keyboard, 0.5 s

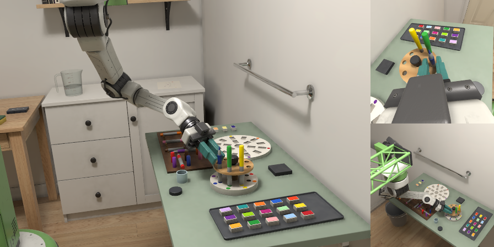R 73 474 1077, 54 50 -68, -78 -1 -62, 21. Base. Camera 1334, -2 32 95, 100 5 0

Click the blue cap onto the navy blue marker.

> a7 r51 w11 i4 e3 j3 x2
